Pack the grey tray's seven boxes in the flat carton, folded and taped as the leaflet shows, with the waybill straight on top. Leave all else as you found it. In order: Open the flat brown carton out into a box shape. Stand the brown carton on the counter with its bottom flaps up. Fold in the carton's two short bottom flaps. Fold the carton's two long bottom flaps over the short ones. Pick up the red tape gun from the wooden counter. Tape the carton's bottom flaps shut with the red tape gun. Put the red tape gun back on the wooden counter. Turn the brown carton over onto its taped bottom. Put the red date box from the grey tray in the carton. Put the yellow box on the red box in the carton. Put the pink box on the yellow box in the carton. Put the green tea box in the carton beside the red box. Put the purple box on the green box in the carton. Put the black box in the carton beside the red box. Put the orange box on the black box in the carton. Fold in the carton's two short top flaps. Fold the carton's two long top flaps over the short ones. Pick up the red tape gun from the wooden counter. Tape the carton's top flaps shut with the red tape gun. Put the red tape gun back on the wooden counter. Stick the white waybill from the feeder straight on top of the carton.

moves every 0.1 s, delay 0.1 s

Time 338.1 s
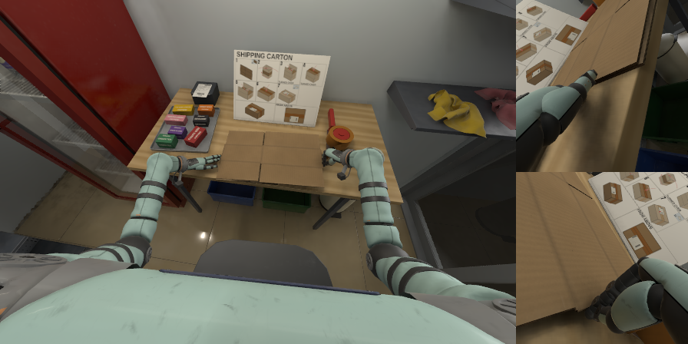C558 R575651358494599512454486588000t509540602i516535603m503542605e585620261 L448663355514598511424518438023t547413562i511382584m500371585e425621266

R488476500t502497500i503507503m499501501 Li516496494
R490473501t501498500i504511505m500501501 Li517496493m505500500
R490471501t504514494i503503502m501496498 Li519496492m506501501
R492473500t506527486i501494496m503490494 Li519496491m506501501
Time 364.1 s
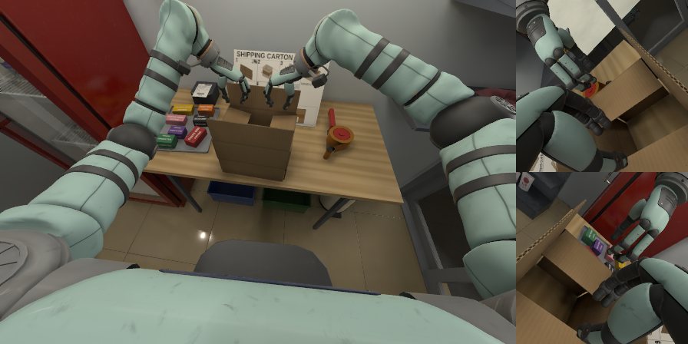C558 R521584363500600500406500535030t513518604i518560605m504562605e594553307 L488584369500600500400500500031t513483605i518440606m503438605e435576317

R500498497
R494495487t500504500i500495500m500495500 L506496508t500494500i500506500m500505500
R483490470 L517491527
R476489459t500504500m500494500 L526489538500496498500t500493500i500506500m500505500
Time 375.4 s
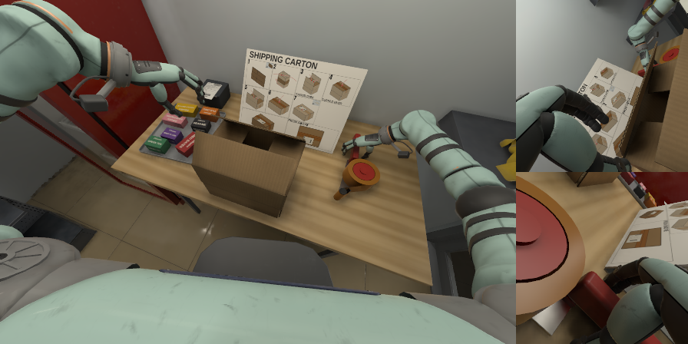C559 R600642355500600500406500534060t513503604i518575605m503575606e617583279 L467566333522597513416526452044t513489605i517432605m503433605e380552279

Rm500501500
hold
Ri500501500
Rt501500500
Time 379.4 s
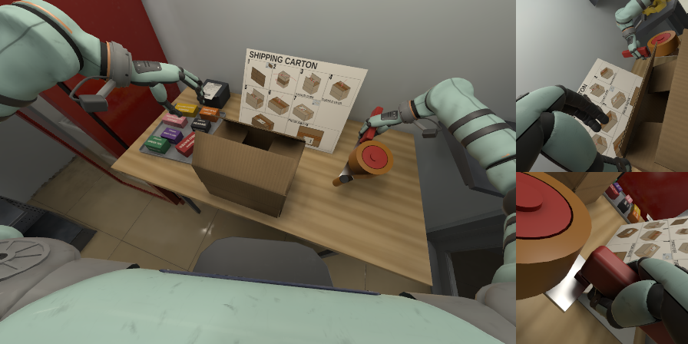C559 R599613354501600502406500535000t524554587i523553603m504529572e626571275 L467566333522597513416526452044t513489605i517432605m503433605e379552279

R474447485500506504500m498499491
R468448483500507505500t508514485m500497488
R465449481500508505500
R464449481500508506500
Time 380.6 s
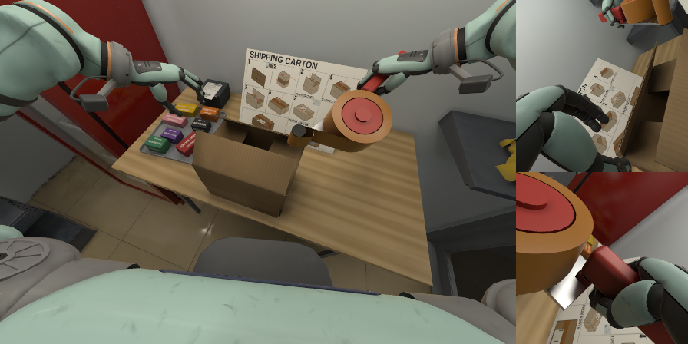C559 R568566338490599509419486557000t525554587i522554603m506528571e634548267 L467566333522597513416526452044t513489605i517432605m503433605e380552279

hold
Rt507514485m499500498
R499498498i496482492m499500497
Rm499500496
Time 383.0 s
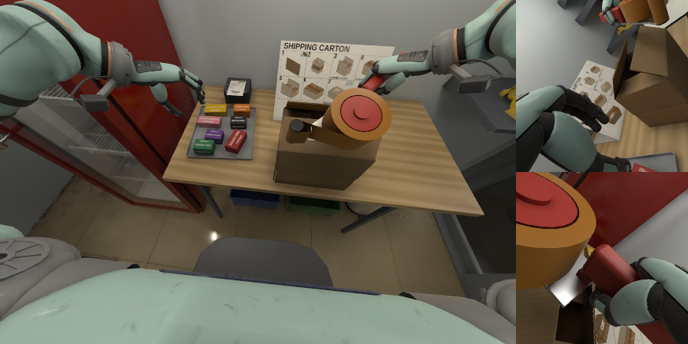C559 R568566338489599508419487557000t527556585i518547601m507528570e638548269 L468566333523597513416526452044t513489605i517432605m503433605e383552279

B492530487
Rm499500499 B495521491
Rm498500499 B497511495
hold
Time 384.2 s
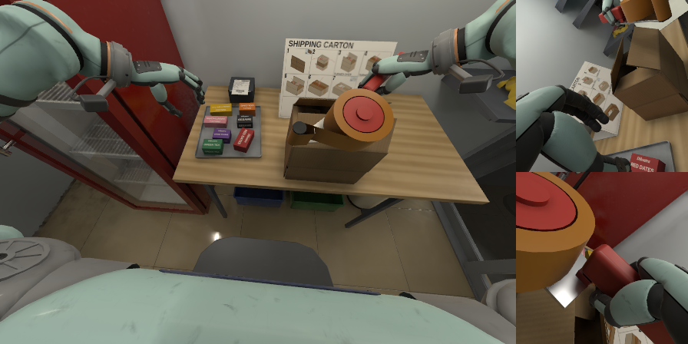C559 R568566338489599508419487557000t527556585i518547601m504529570e634548267 L467566333523597513416526452044t513489605i517432605m503433605e380552279

Rm502498496
Rm501498494 Lt504498500i500497500m500499500
Rm501498492 Lt525485499i501484498m500489502
Rm499498490 Lt542466488i503465491m500468499
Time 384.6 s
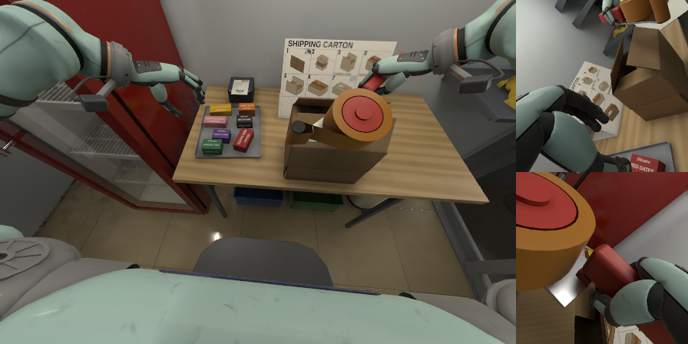C559 R568566338489599508419487557000t527556585i518547601m506528571e634548267 L467566333522597513416526452044t515488605i517431605m503432605e379552279

Lt542448474i504459484m500451489
Lt519440462i504464479m500451480
Rm499500499 Lt492449465
Lt485470479i501490491m500487490
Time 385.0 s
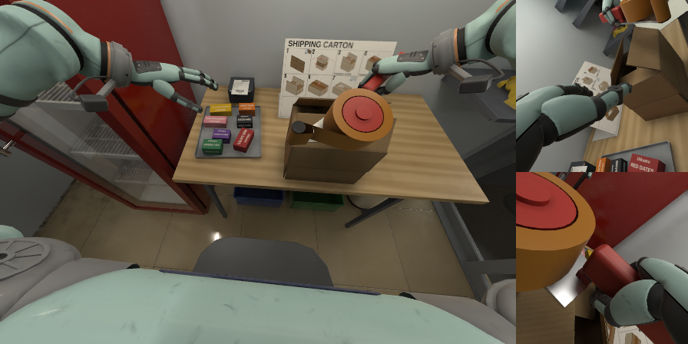C559 R568566338489599508419487557000t527556585i518547601m505528570e634548267 L467566333522597513416526452037t563434576i521387589m503380594e380552279

Rm499499498 Lt489488492i501495495m500495495
Rm499498495 Lt495496498
R507496511502506503500m500498492 L512502501501497499500
R521493533508517508500m501497490 L534507505502491498500
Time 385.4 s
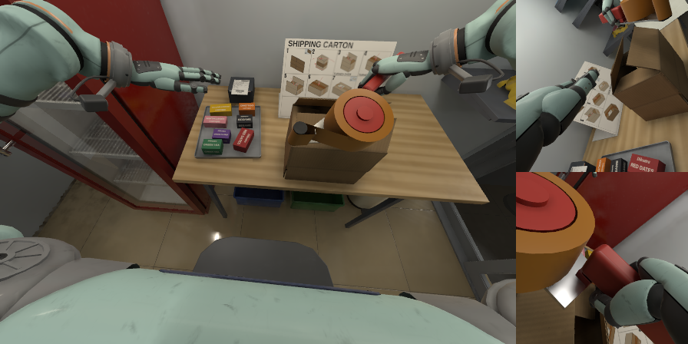C559 R568566339489599509420486558000t527556585i518547601m504529571e634548267 L468566333523597513417526451024t548413563i523380582m503372587e380552279

R534491547513523511500 L550510507503488498500e529515543
R542490548516523511500 L556510508504487497500e538520547
R547489543517522510500m500500498 L556509508504486497500e546521547
R550488538519522508500 L556509507504486497500
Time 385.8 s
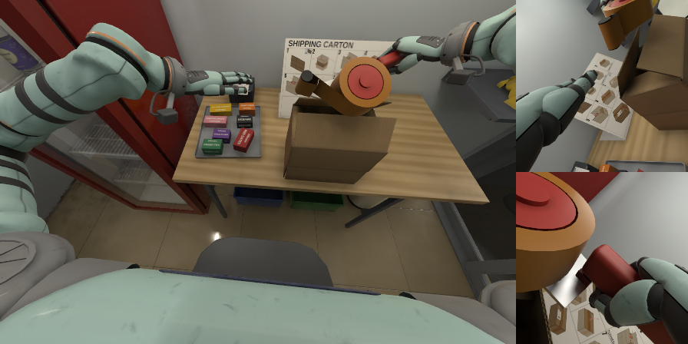C559 R583563360481593533445463575000t527556585i518547600m505528570e634552266 L489571337522595520428530438024t547413563i523380581m503372586e391558295

R552487531520520506500m499499497 L555510506505486497500
R554485526520519504500m499498495 L554509506505486497500
R557485521521517502500m499498493 L554510506505487496500
R559485515522516500500i499490496m500497491 L554511507505487496500
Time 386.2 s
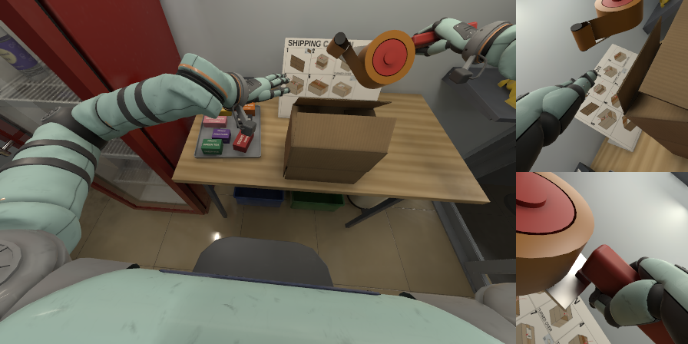C559 R607558375489578562471438573000t527556585i518546600m504529571e635557262 L513576341521593530443536426024t547413563i523380581m503372586e416565312

R556486508521513498500 L550510507504487497500
R549487501520510496500 L543508505503489498500
R543488497518508495500e499513495 L537506504504490498500
R539489493516506493500e491535502 L532508503504491498500
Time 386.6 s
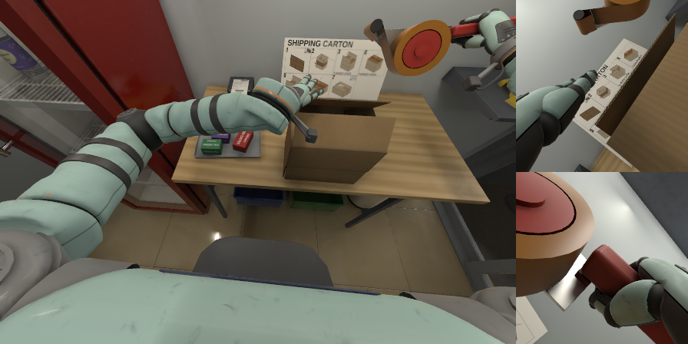C559 R628553379502558581479421557000t527556585i518546600m504529570e635562258 L532580344518591536457541419024t547413563i523380581m503372586e442571318

R537491488516504492500e478557512 L528511502503493498500
R538495485516503491500i499489495m501499498e470557518 L525513503502494498500
R539500478515500488500i499488494m501499497e471542518 L520517502501496498500
R539511465514494483500i499487493m502498496e479527511 L512527498501498499500
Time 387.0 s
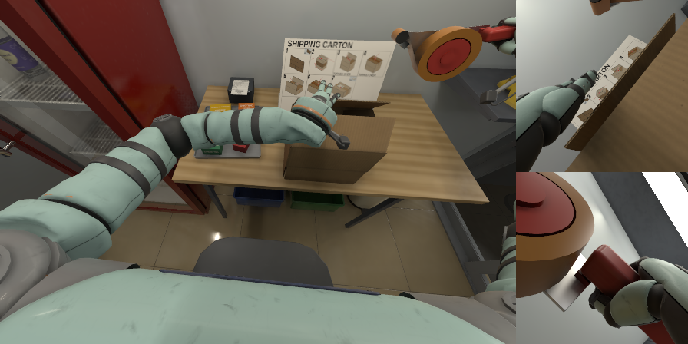C559 R649550374514533593468412536000t527556585i518545600m505529571e628582262 L547587347516589542468545416024t547413563i523380581m503372586e458573316

R533520453512489480500i498487492m502497493e493512499 L505532494
R523528450506486482500i497487492m501497491e505500488 L501531492
R510535458501488488500m500496489e503503490 L500529491
R496540476499492495500 L499526493
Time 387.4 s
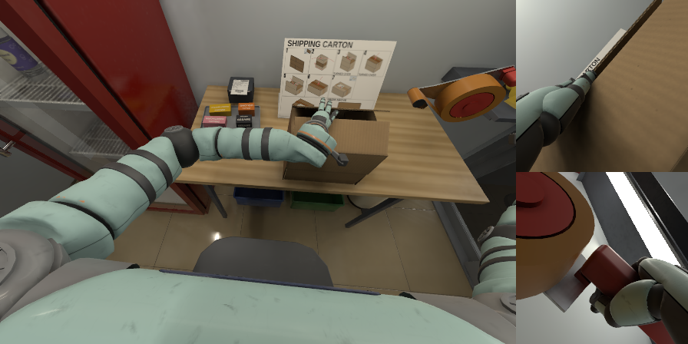C559 R661561355505517598441421517000t526556585i517540597m506529571e624589261 L549600345516589543470546416024t546412562i523379580m503371586e460579314

R486544493t499513486m499499498 L498523496
R483545500499499502500t498513486i499490493m499499498 L498522497i500501502m501500500
R485534501i499489492 L498518497t502502501
R492515500t497514487i499488492m499497495 L498510498t503502502i499503504
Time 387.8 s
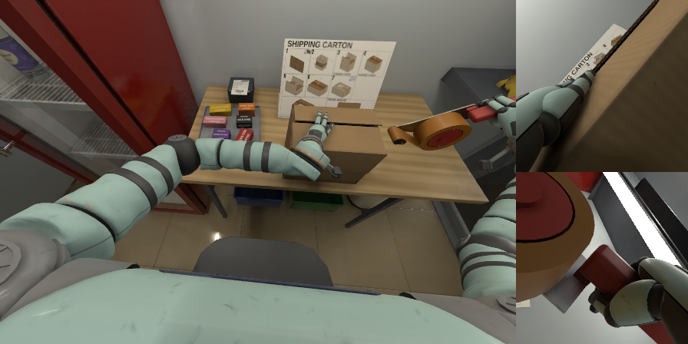C559 R657579352501518598438423515000t527556584i517540596m504529572e619597259 L550608344516589544470547417025t545411561i523377579m503371585e460584312

Rm500496492 Li499504505
R499497498t498513486i499489492m501495489
Lm500503503
Li499504505e501507496
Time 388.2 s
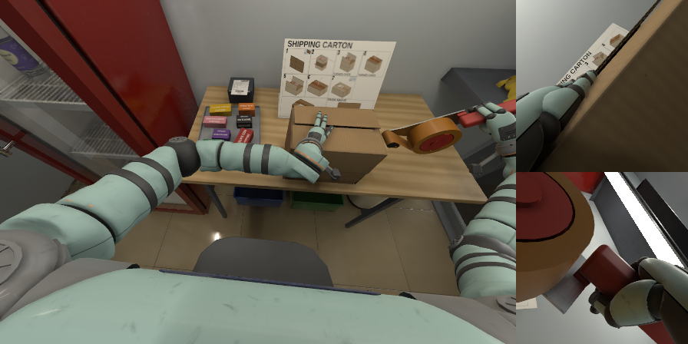C559 R656584352501518598438423515000t527555584i517538594m504529571e618599259 L550610343516588544470547417026t547413562i523377579m504369583e460585311

Rt499513486m500500499 Li499505505m500503504e501523486
Ri499489491m500500498 Le504534477
Rt498513486m500499497 Li499505505m501503504e506535472
Rm501498494 Le509533470
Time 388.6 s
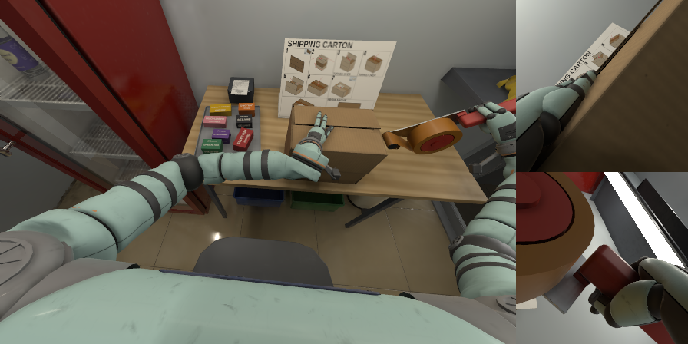C559 R655584352501518598438423515000t527555584i517537593m504529572e618599259 L550610343516589543470546417026t547413563i522378579m503370584e461593306

Rm501497492 Lm501504504e510527472
Rm501496489
hold
Li499505505
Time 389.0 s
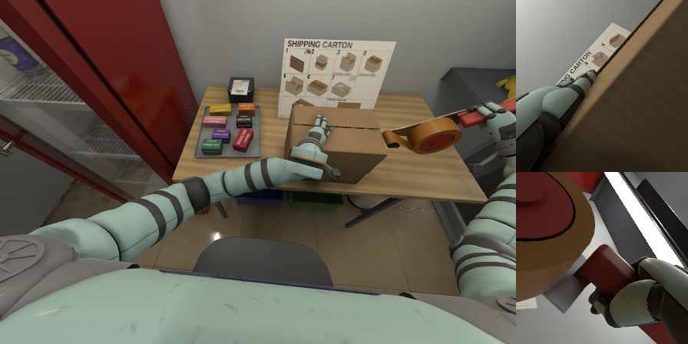C559 R655584352501518598438423515000t527555583i517537592m505529570e618599259 L550610344516589543470546417025t547413563i522379580m504370585e464604296

Rt499513486m500499499 Lm500504504
Ri499489491 Li499505506m500504505
Rt498513486i499489490m499499498 Lt501501501i499505506
R498499499t497513487m499498495
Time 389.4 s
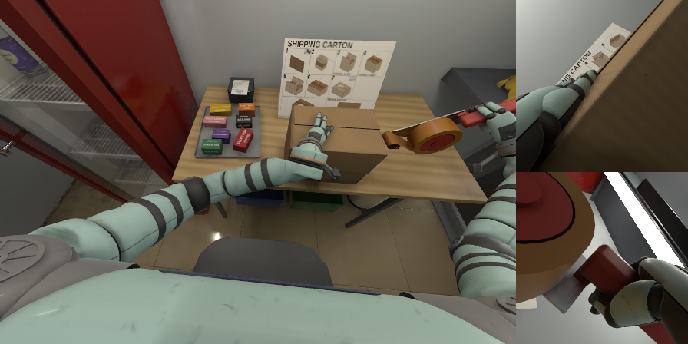C559 R655584352501518598438423515000t527556583i517537592m505529572e618599259 L550610343516588544470547417025t547413563i522379581m504371585e464604296

R495508500500501500500i499489490m499497492
R491518500500503499500t496513487m500496490
R486519500500503498500 Lt501501500
R483515500500502500500 Lm501503503
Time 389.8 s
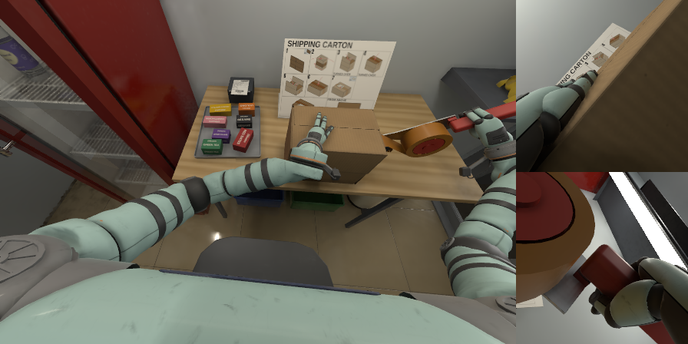C559 R653590352504517598437424516000t527556583i517537591m504529570e615602259 L550610343516588544470547417024t547413563i522380582m504371586e464604296

R485508500500503511500t498513487m501499498 Li500504504
R490503499501504521500i499489490 Lt501501500
R495500499501503517500i499489489m502498496
R497498499500501508500t497514486m503495492 Lt502501500i499503503
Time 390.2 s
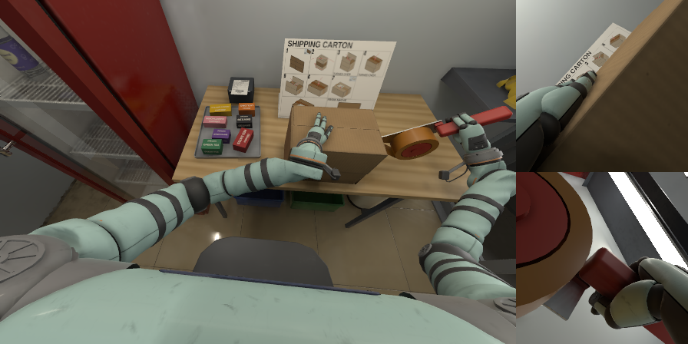C559 R648594352506517598452414518000t526555584i517536591m504531573e608609256 L549610344517588544470547417024t546413562i522380582m503372586e464604296

Rm503494490 Li500503503
R498497500
hold
R498496500 Lm501502502
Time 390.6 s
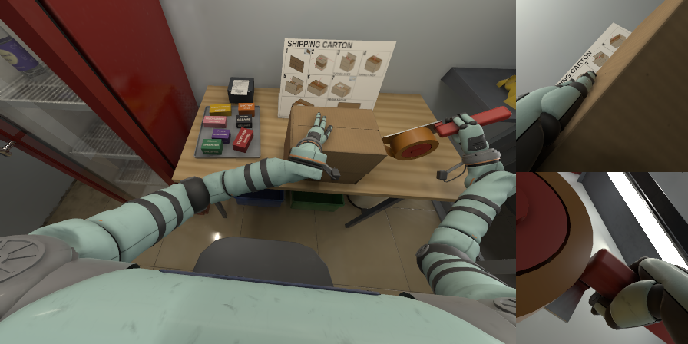C559 R648594352505517598453413518000t526555584i517536591m505530572e607610256 L549610344517588544470547417024t545413562i522380582m503372586e463604296

R497490500499502503500 Li500502503
R497483499499503503500
R497481499499504503500
R497481500499504503500 Li501502502
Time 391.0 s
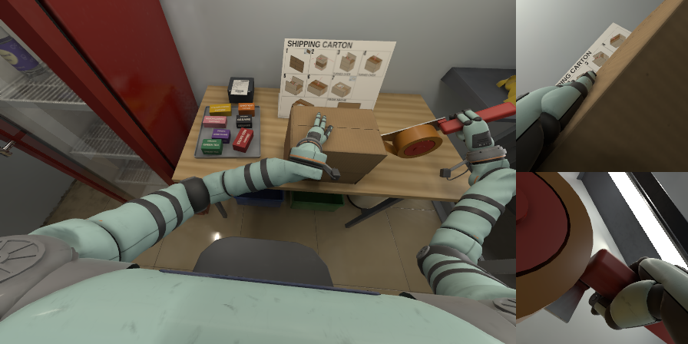C559 R648591352507518598453414519000t526554584i517536591m505530572e607610255 L549610343517588544470547417024t545413562i522380582m503371586e463604296

R497480500499503503500 Li501501501
R497479500499503503500
R497479500499503503500e504499495 Li501502502m502502502
R497479499499503502500e506497495 Li501502502
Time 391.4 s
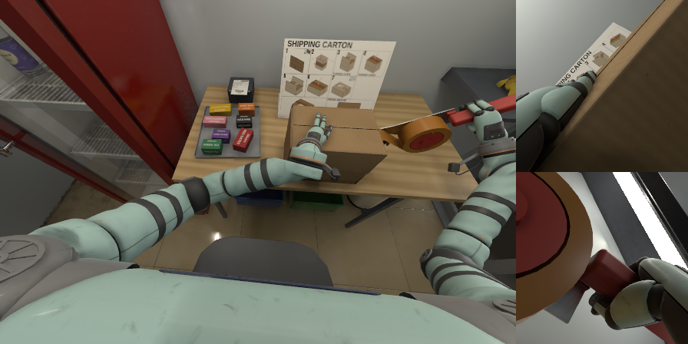C559 R648583352511519597454414523000t526554584i517536591m505530572e608610254 L549610344517589543470547417025t546413562i522379581m503371585e463604296

R497475499499501498500e510493498 Lt503501500
R496470500500499493500e514488501 Li501503503m502503503
R491463500499498489500e517486500
R485458500499499485500e519483499 Lm501503504
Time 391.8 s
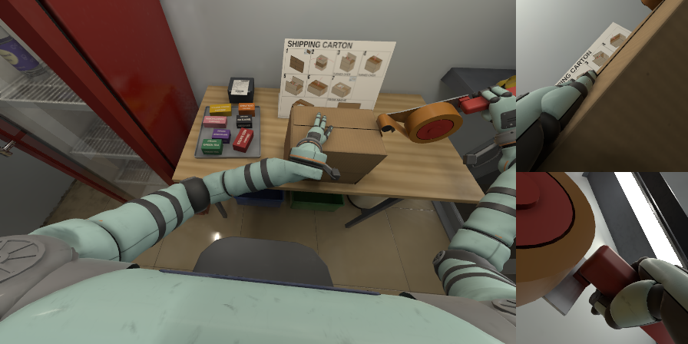C559 R648572353513519597446419523000t526555583i517536591m506529571e613607253 L549610344517589543470546417025t547413562i523379581m504371585e464604296

R476458501498498480500
R467460502497497476500 Lt501501501i500503503
R461463502497496474500
R457465502497496472500
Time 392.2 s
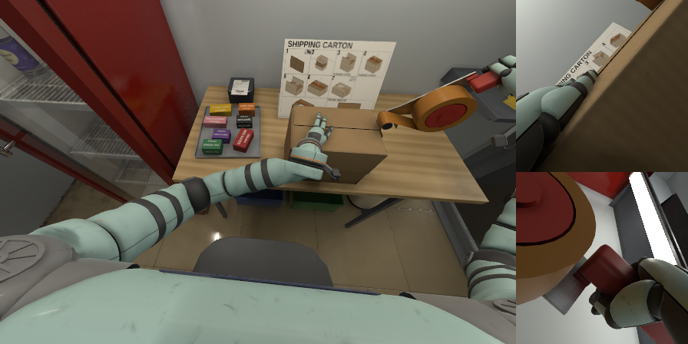C559 R636555354516517597421443523000t526555583i517536591m506529571e621599252 L550610344516588544470547417025t547413562i523380581m504371585e464604296

R454471502497496471500 Lt500501500
R454479502496496472500 Li500503504
R469488501497498482500 Lt500500501
Lt500500501
